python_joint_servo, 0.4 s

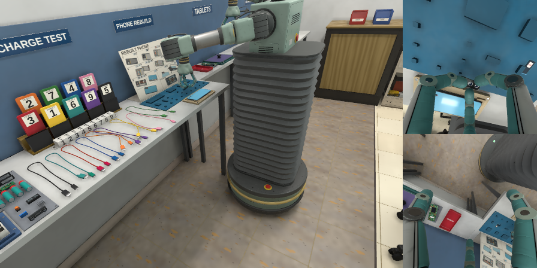R joints 107 54 -81 124 -115 129 117, 377 -246 1083, 0 0 -100, 0 100 0, 142, tips 0 -82 147, 71 41 147, -71 41 147. L joints 80 41 -94 107 -131 98 -4, 472 196 838, 1 0 -100, 76 -64 0, 17, tips 0 18 132, 12 -7 130, -15 -10 132. Torso joints 350. Base. Camera -327 1200 1310, 49 -68 -54, -84 -54 -8
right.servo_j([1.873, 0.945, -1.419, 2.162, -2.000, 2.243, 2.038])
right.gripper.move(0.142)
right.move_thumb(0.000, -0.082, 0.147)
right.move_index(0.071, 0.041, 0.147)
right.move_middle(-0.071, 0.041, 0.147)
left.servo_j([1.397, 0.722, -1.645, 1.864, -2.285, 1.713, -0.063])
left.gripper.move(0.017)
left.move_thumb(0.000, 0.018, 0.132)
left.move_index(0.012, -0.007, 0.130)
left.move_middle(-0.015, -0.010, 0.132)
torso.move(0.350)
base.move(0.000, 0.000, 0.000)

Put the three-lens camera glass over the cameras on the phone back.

right.servo_j([1.873, 0.944, -1.421, 2.159, -2.001, 2.243, 2.036])
left.servo_j([1.348, 0.961, -1.656, 2.102, -2.333, 1.688, 0.023])
left.gripper.move(0.002)
left.move_thumb(0.000, 0.015, 0.131)
left.move_middle(-0.013, -0.005, 0.130)
